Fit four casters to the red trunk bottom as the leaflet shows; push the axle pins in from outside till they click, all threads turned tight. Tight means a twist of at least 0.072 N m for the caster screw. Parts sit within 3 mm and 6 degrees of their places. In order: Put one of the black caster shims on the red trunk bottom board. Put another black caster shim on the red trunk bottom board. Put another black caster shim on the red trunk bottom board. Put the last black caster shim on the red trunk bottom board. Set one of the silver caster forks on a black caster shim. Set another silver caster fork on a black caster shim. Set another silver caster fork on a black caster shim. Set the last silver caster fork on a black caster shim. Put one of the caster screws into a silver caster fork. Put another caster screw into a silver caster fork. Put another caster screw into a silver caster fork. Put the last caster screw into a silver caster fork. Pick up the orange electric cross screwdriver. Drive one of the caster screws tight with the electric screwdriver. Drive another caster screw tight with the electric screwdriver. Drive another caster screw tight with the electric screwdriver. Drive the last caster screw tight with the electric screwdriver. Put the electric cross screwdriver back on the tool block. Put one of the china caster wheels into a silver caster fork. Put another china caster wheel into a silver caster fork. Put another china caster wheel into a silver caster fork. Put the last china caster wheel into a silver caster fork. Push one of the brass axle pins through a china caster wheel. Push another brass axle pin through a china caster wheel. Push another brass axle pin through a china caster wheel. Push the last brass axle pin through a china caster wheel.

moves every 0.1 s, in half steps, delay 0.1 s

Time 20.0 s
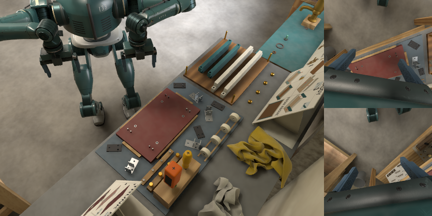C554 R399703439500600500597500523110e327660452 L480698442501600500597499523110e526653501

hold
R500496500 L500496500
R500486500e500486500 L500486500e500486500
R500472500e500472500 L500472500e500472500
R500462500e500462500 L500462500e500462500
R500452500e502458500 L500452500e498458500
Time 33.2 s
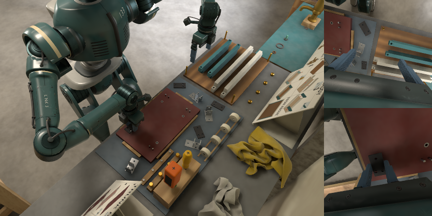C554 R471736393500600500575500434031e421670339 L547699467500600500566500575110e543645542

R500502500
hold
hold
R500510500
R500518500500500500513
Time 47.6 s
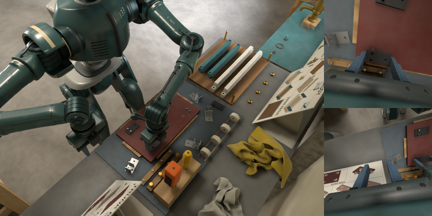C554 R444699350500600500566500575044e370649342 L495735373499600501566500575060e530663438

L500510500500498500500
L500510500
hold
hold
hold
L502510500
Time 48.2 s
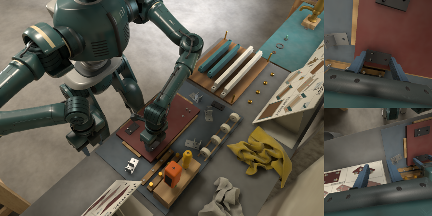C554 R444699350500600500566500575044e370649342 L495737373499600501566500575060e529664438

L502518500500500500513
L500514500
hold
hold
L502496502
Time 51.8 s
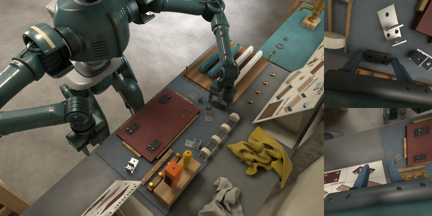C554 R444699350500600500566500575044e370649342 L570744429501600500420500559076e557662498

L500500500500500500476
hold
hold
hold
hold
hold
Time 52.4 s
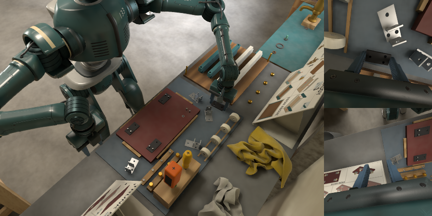C554 R444699350500600500566500575044e370649342 L570744429501600500420500559060e557662498

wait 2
L500486500
L496468498
L476444487
L455426476500506500500
L445434472500528500500e503470484
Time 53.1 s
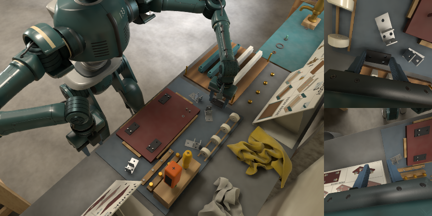C554 R444699350500600500566500575044e370649342 L566735427501600500420501560060e557660499

L447456472500550500500e501476476
L455476474502564500500e501484478
L459488476500570500500e501492478
Re502504500 L463494481500570502500
L465496481500570502500
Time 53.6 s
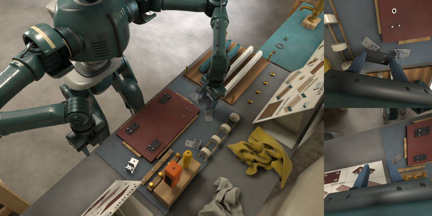C554 R444699350500600500566500575044e370649342 L554726419501600500461501592060e558654494

L467500481500570500500
L467502481500570500500
L467502481500570500500
L465504483500570500500
L465506483500568500500
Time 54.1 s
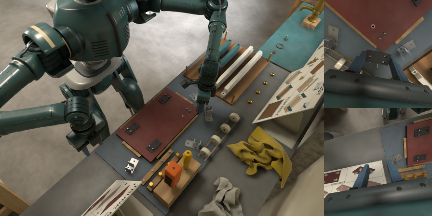C554 R444699350500600500566500575044e370649342 L544726414500600500527500596060e557654488

L467514481498564500500e495504472
L471534483498546500500e495508474
L475548485500528500500
L484534491500514500500
hold
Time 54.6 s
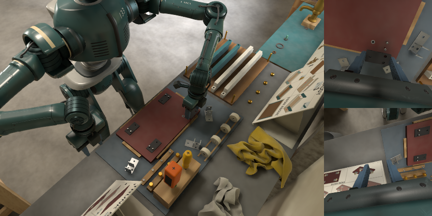C554 R444699350500600500566500575044e370649342 L536734410500600500566500575060e556657480

hold
L500500500
L498502502
L490502510
L481502517502500500500
L477502521
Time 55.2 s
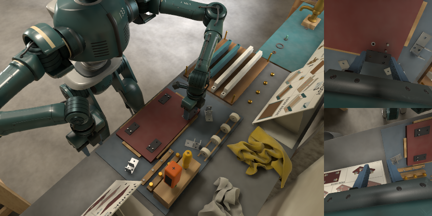C554 R444699350500600500566500575044e370649342 L535734411500600500566500575060e556658480

L479504521
L487506514
L496508506502500502500
L500510500
L500510500500500500500
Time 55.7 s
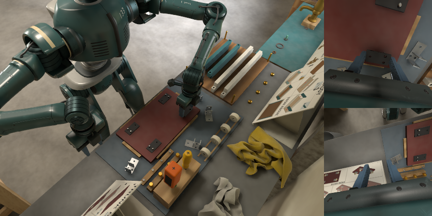C554 R444699350500600500566500575044e370649342 L531735415500600501566499575060e556659482

L500506500
hold
hold
L500510500
L500518500500500500513
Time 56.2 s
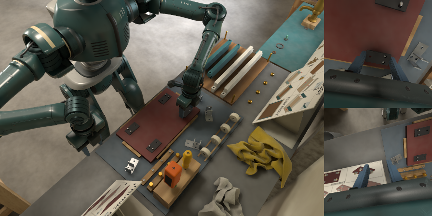C554 R444699350500600500566500575044e370649342 L531737415500600501566500575060e556659482

L500514500
hold
hold
L504496500500498500500
L522480503500484500500
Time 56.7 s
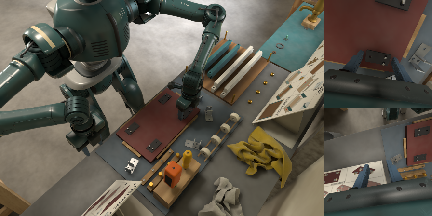C554 R444699350500600500566500575044e370649342 L531739415500600501566499575073e556661482

L546466506500466500469
L570470509500448500500
L588482511500434500500e505488530
L594486512500430498500e505486530
Re500498500 L588488509498434498500e503492522
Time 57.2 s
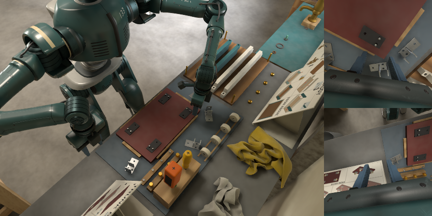C554 R444699350500600500566500575044e370649342 L545733417500600501534499594050e557658488

L554494508500458500500
L518496503
hold
hold
hold
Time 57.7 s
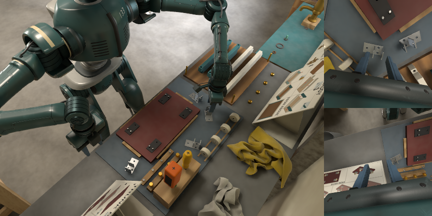C554 R444699350500600500566500575044e370648342 L557731418500600500503500600042e557657491

hold
L500512500
L500524500500500498500
L502526502
L502522500
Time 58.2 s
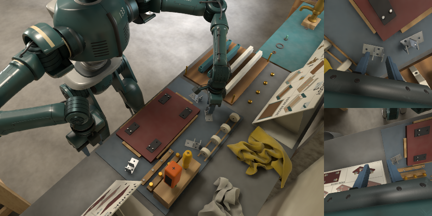C554 R444699350500600500566500575044e370648342 L557735418501600501503499600042e557658490

L500520500
L500518500
L500510500
hold
hold
